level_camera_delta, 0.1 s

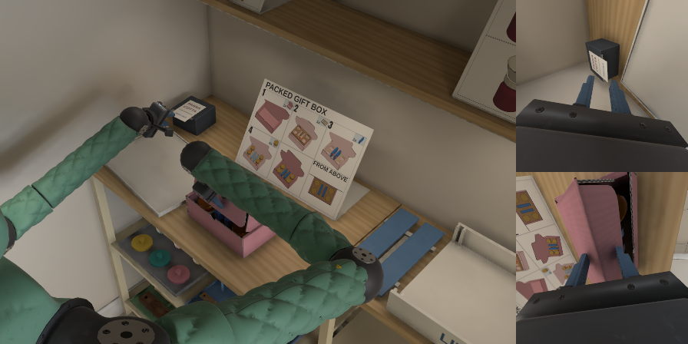R -86 1082 1166, 30 91 30, -64 43 -64, 48. L -295 1079 1540, 34 51 79, -57 78 -25, 29. Base. Camera 1225, 0 65 76, 100 0 0

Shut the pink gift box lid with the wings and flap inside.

R500501500500500500499 L494501532496488487500 B500500500
